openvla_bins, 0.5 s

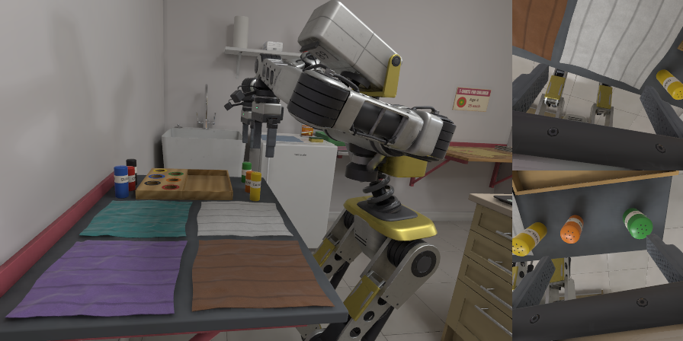R -29 -108 1151, -6 97 25, -27 -25 93, 110. L 18 -60 806, -7 97 25, -27 -25 93, 110. Base. Camera 363, 6 -97 -25

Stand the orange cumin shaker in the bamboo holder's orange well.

131 149 119 128 132 129 179 128 128 128 128 128 128 255 128 128 128
